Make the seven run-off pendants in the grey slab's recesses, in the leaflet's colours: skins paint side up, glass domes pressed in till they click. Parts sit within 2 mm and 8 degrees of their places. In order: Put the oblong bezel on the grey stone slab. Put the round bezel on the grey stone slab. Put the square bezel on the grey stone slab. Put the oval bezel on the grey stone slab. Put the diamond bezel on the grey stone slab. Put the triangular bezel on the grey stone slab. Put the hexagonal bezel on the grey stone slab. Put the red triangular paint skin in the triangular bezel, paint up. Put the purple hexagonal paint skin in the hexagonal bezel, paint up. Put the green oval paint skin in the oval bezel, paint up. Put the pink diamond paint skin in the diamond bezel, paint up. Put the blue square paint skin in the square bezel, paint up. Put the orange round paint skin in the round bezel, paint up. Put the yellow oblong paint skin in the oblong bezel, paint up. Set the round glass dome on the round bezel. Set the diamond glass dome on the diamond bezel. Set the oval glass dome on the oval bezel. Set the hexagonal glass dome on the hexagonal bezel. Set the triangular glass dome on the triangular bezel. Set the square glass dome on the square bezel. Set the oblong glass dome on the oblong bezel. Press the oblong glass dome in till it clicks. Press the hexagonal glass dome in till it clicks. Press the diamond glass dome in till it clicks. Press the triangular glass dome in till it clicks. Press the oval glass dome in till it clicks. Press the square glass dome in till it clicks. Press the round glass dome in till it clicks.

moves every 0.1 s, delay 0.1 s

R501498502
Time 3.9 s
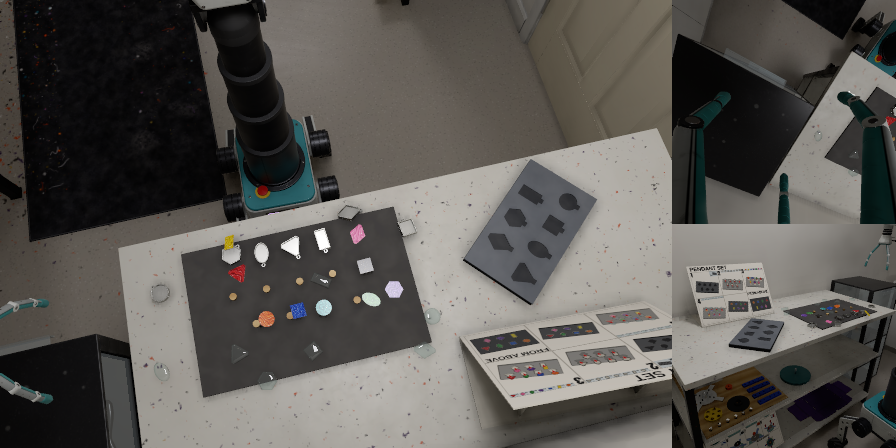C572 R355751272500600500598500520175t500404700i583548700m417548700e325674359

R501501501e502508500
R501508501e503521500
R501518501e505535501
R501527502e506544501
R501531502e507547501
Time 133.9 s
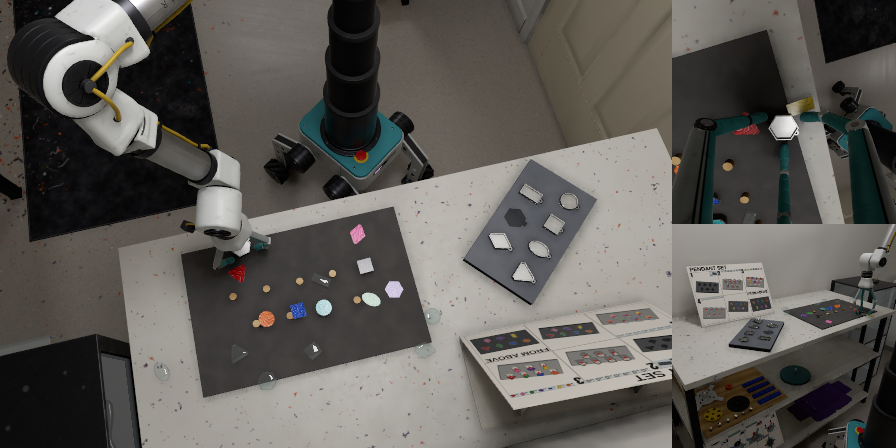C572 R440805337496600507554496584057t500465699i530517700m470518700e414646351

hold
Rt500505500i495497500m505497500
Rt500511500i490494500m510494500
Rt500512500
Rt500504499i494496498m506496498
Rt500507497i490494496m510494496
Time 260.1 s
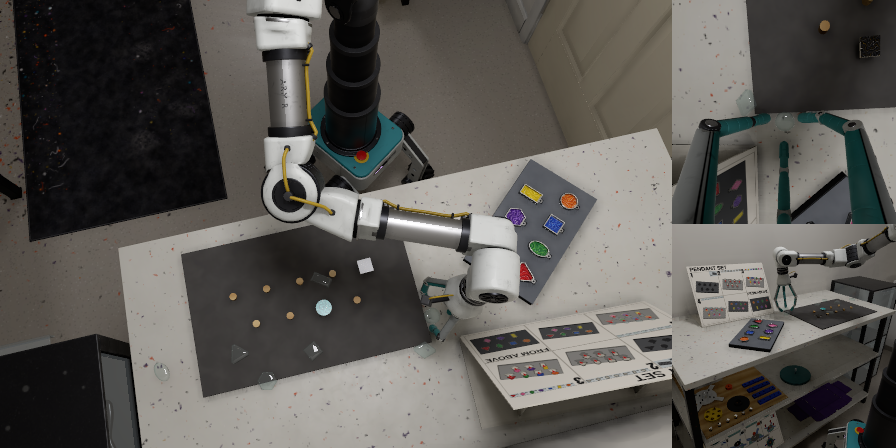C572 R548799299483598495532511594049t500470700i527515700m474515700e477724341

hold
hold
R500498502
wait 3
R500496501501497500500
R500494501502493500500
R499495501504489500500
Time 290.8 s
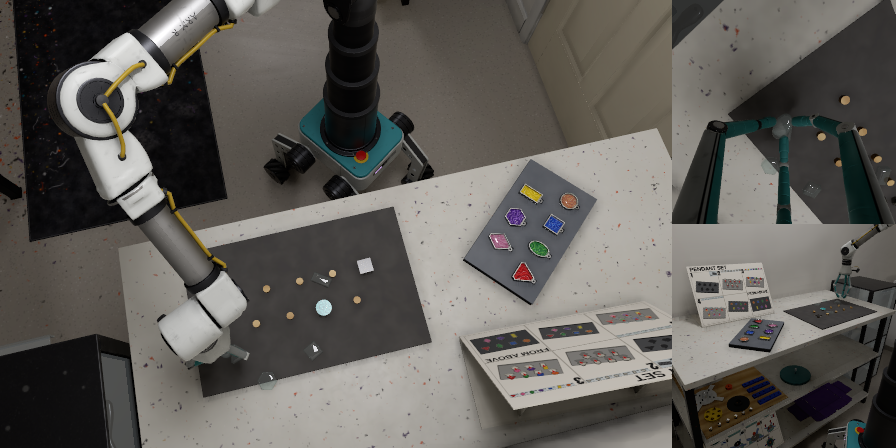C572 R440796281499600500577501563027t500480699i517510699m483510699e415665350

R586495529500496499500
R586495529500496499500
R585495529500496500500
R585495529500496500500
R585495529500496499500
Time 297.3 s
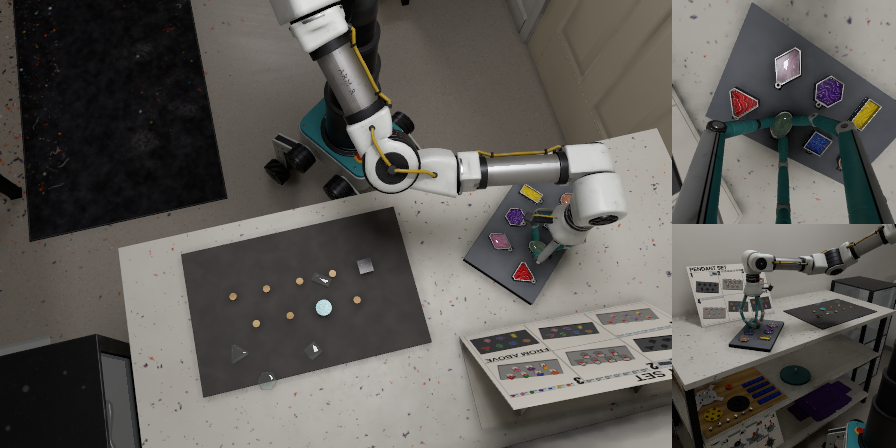C572 R608801337499600500558500582028t500479699i518509699m482509699e519729357

Rt500499500i502500500m498501500
Rt500499500i502501500m498501500
Rt500498500i503501500m497501500
Rt500497500i503501500m497501500
Ri502502500m497502500
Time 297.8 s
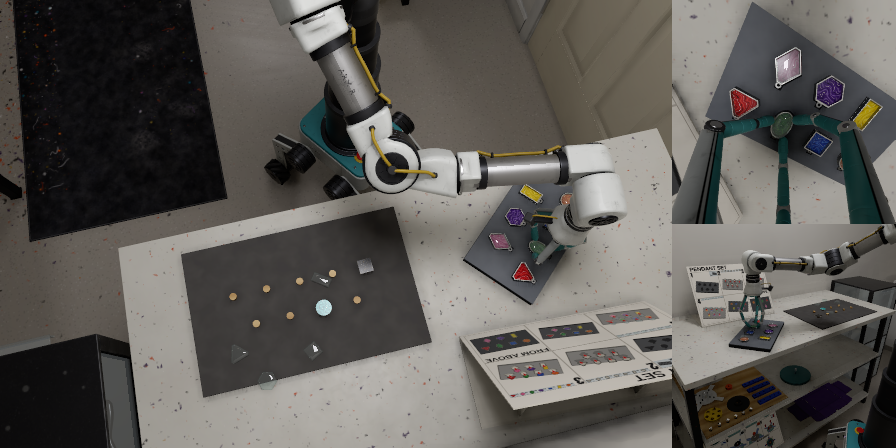C572 R608801337499600500558500582034t500476699i520510699m480510699e519729357

Ri501502500m498502500
Ri501502500m499502500
hold
hold
R497489500t500495500i505503500m496503500
R493480498
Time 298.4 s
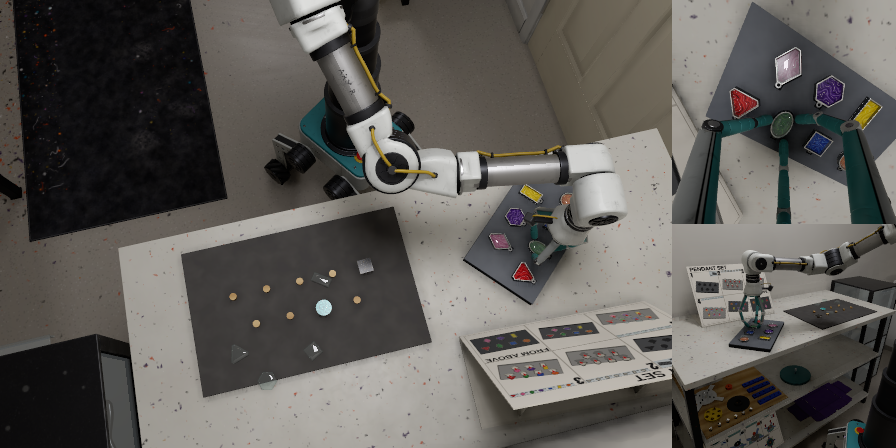C572 R608801337499600500558500582041t500473699i523513699m476513700e519729357

R478477491500502500500t500496500
R462482483500503500500
R446489476500505500500
R438493472500505500500
R434494470500505500500
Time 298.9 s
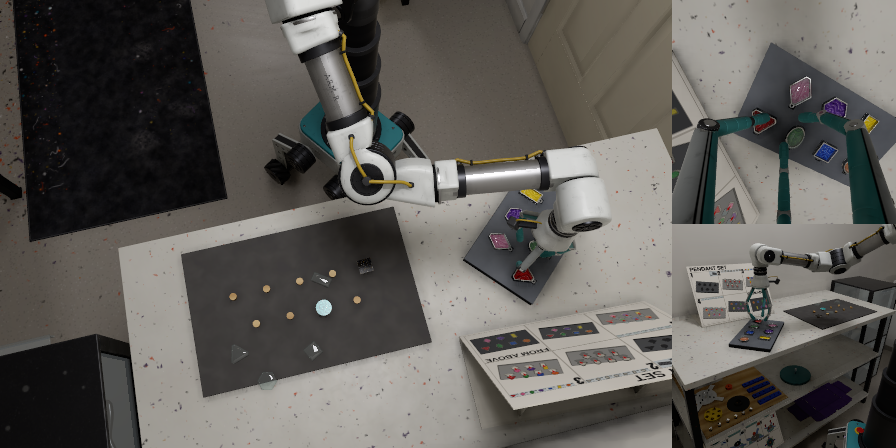C572 R596795331500600500561500580051t500468699i528516699m473516700e508729351

R433495470500505500500
R433496469500506500500
R433497469500506501500
R433497469500506501500
R433497470500506501500
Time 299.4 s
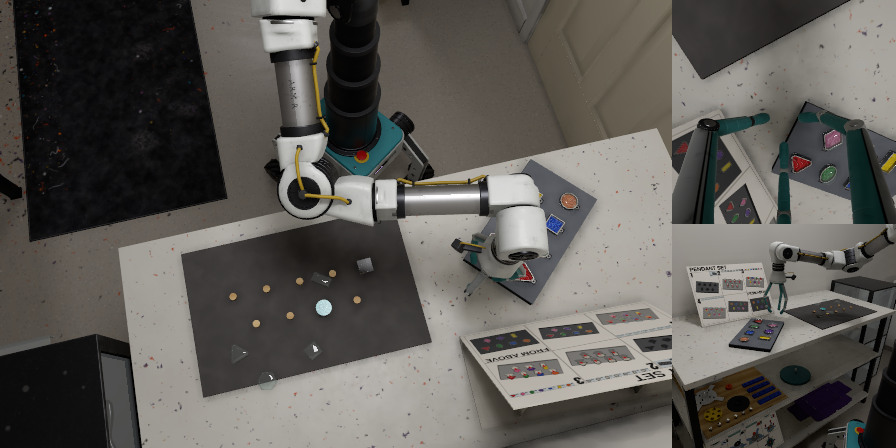C572 R569794317500600500567500575051t500468699i528516699m473516700e483729345

R432498470500505500500
R432498469500505500500
R432498469500506500500
R433498469500506500500
R433499470500506501500
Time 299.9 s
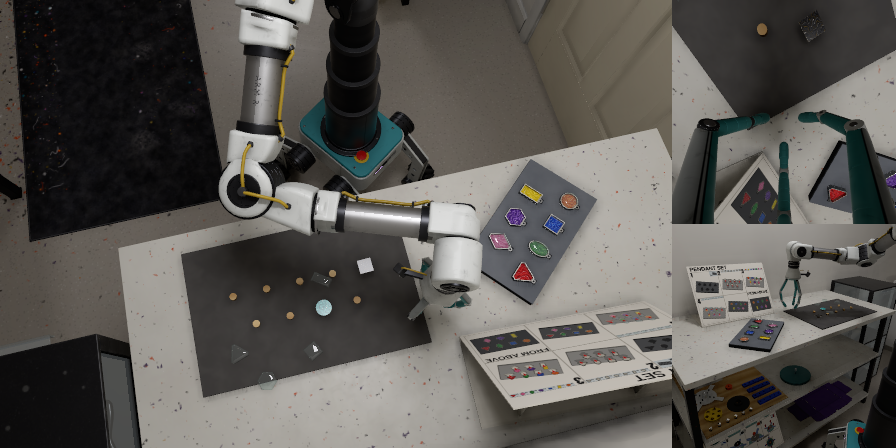C572 R541793304500600500572500569051t500468699i528516699m473516700e459723342

R433499469500506501500
R433499469500506500500e456470502
R433499469500506500500
R433499469500505500500
R433500470500505500500
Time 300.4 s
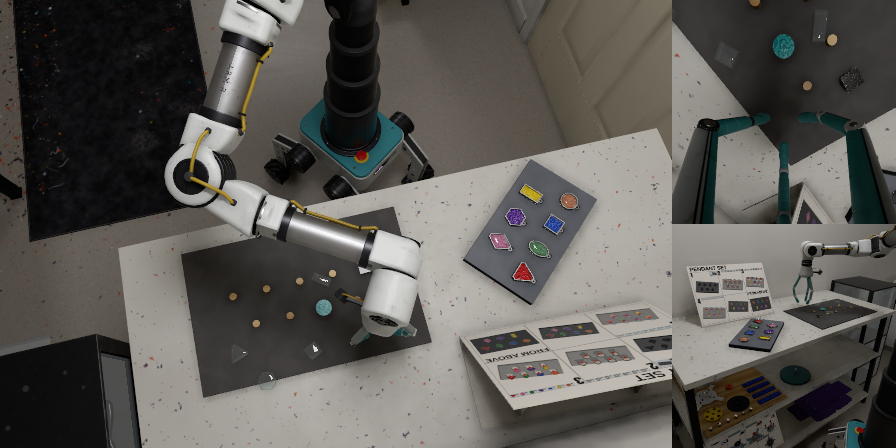C572 R514794291500600500578500563051t500468699i528516699m473516700e440713343

R433501469500506500500
R432501469500506500500
R432501469499506501500
R433501470499505501500
R434502471499505501500
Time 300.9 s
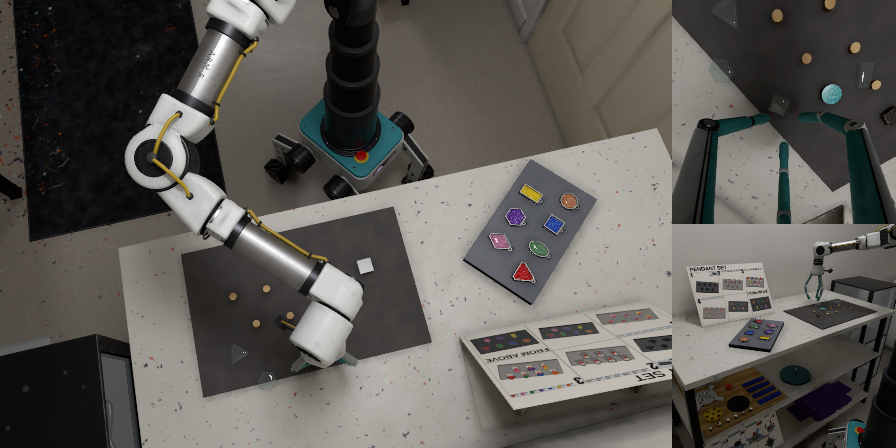C572 R486795277500600500583500556051t500468699i528516699m473516700e428701345

R437502472500505500500
R445502475500505500500
R454503480500504500500
R466504486499503500500
R476504491
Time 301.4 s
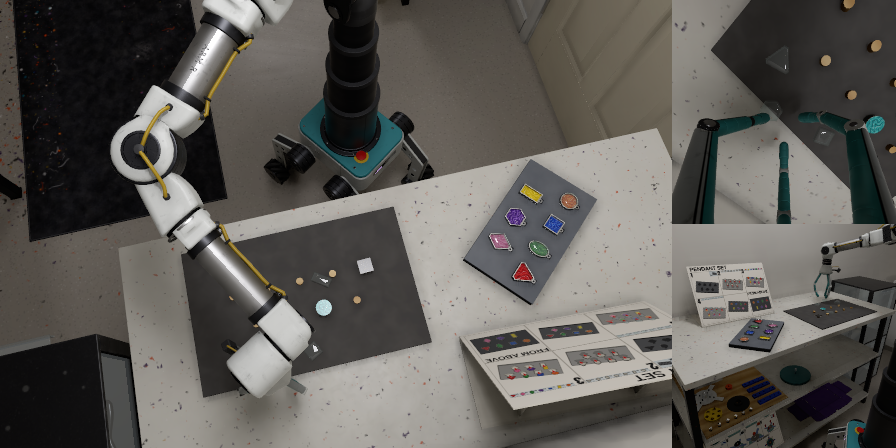C572 R464797266500600501586499551051t500468699i528516699m473516700e424696346

R486503496499501501500
hold
R498499501
hold
hold
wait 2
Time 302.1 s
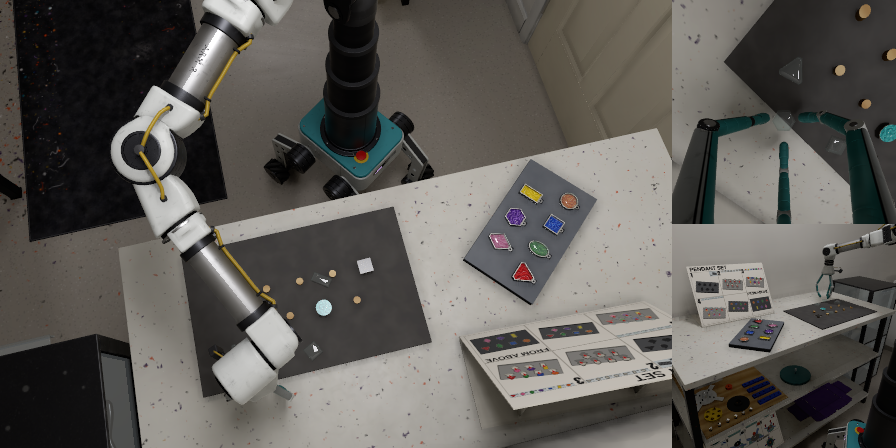C572 R459798264500600500587500550051t500468699i528516699m473516700e424697346

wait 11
R500504502500501500500
R499510502
R499514502
R499514502
R500510502
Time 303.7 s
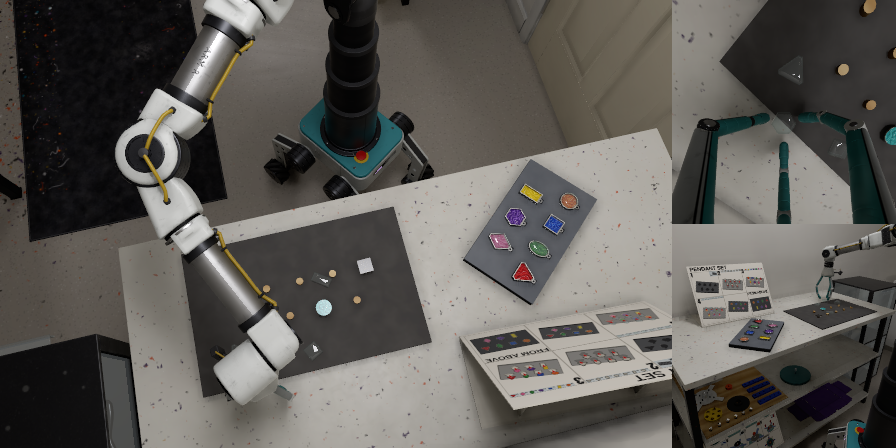C572 R459802264500600500587500549051t500468699i528516699m473516700e425699346

R500507502
R500504502
hold
hold
hold
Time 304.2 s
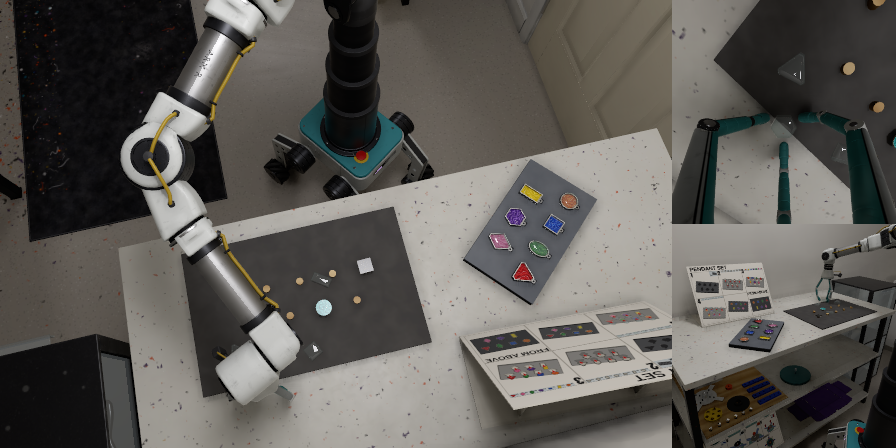C572 R459805264500600500587500549051t500468699i528516699m473516700e426701346

Rt500502500i498499500m503499500
Rt500508500i493496500m508496500
Rt500512500i490494500m510494500
Rt500502499i497498499m503498499
Rt500506498i492496497m508495497
Rt500510497i487493496m513492495
Ri487493497m514492496
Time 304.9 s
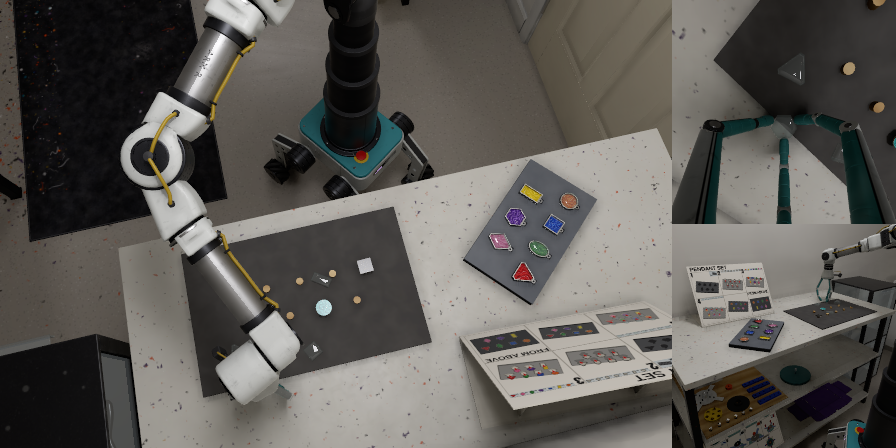C572 R459805264500600500587500549034t500476699i520511699m480511699e426701346

hold
Ri487492496
hold
Ri487493496
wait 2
R500490502
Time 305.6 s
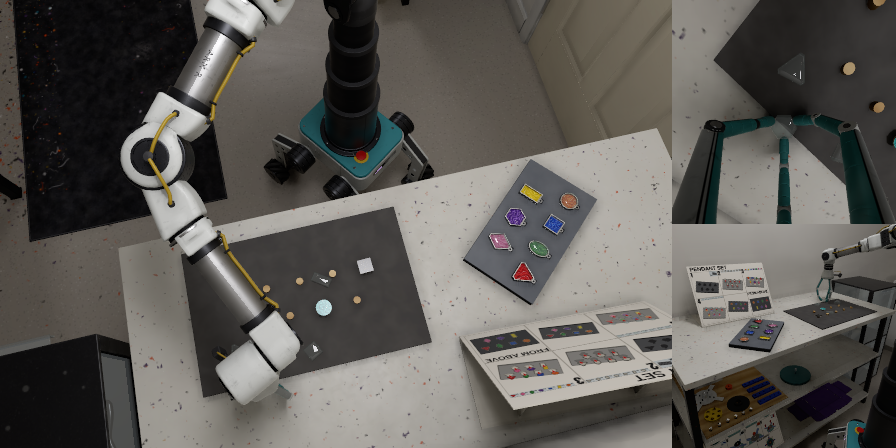C572 R459805264500600500587500549032t500478699i520511699m481511699e426701346

R503482504
R513477510
R526477519500501499500
R540481528
R551487535
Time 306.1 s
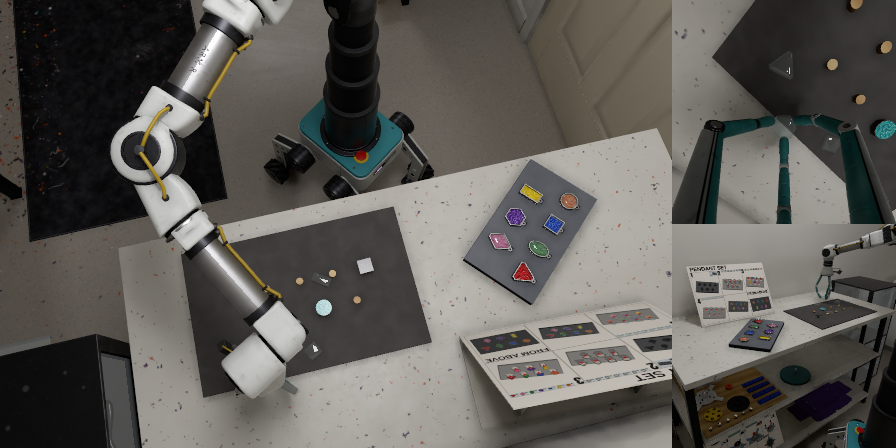C572 R464799267500600500587500549032t500478699i520511699m481511699e423697346

R557490539500501500500
R559493541
R560493541
R559494541
R559494541500501500500
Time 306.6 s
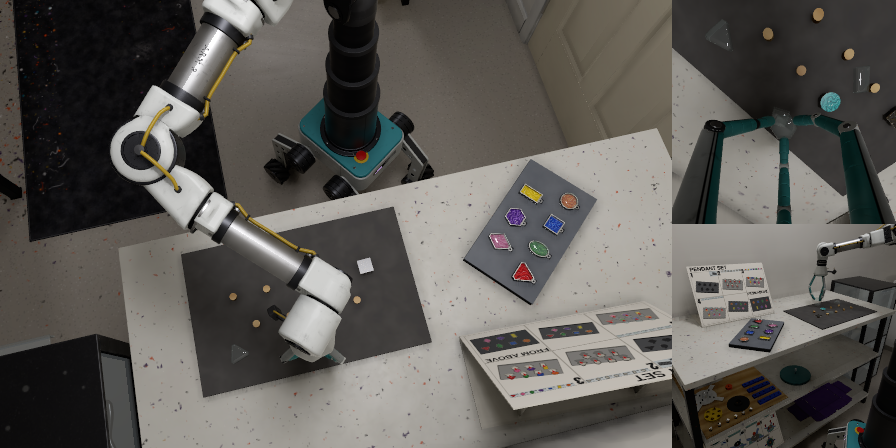C572 R487795282500600500588501548032t500478699i520511699m481511699e423697346

R560495541
R560495540500501499500
R560495540
R559496540501501499500e529529496
R560496540e533529496
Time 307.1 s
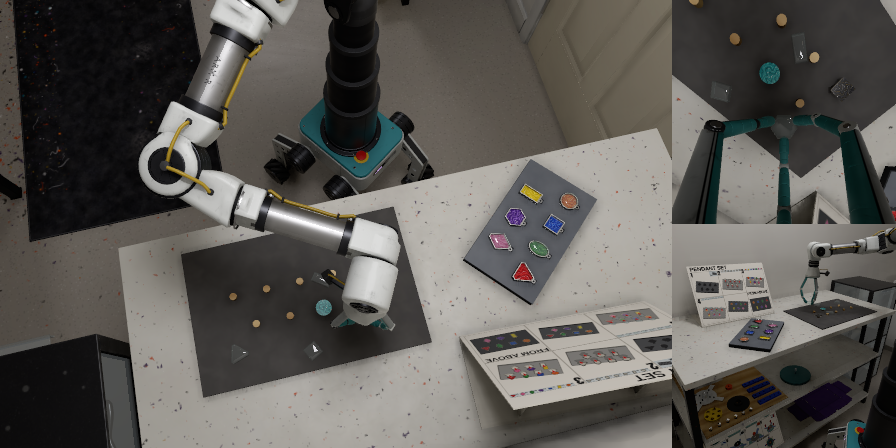C572 R511794299500600500588500547032t500478699i520511699m481511699e431707345

R560496540500501500500
R560496540500501500500
R560497541500501500500
R559497541
R560498541500501500500
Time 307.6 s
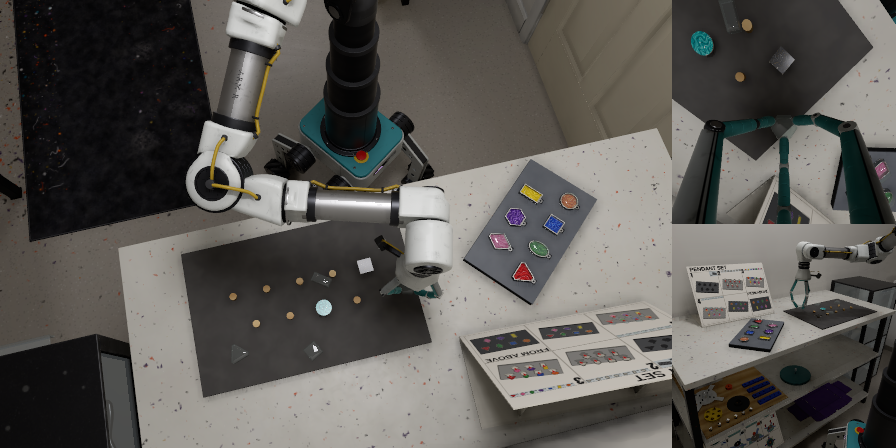C572 R535793315500600500589500545032t500478699i520511699m481511699e446720344

R560498541
R560498540500501500500
R559498540
R559499540500501500500
R559499540499501499500
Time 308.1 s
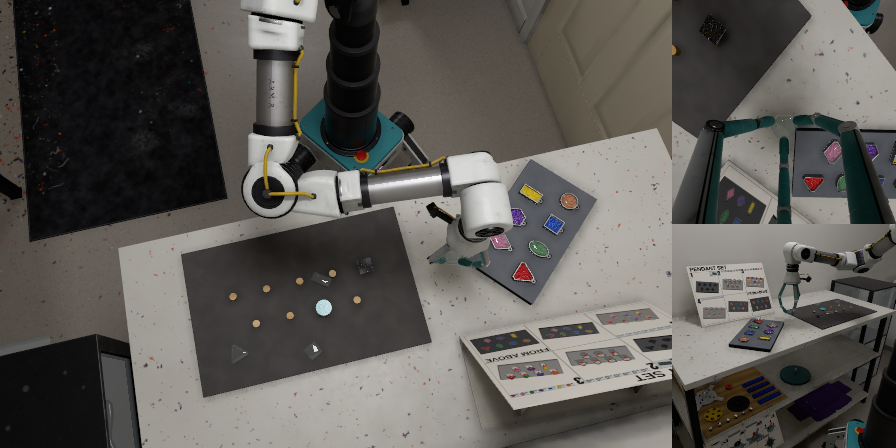C572 R559793331500600500590500544032t500478699i520511699m481511699e468730346

R560500541
R559500541
R558500539500501500500
R554501537500501500500
R546503532
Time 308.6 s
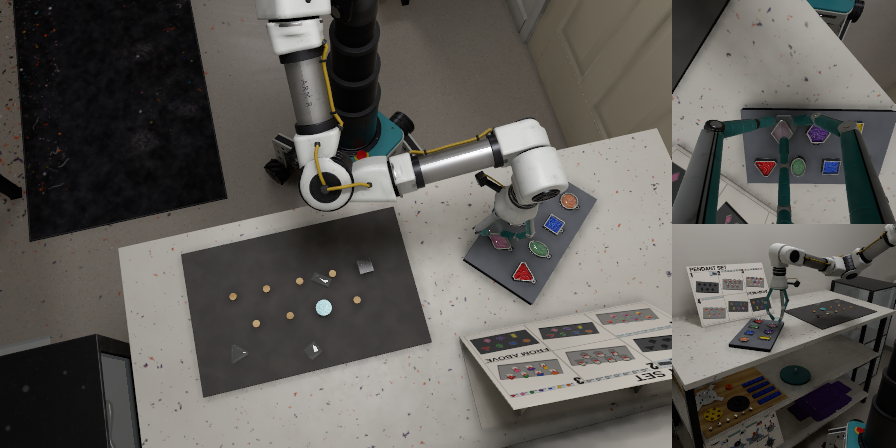C572 R583794347500600500590500543032t500478699i520511699m481511699e491736351

R537505526
R525509518
R515511511
hold
R502504503
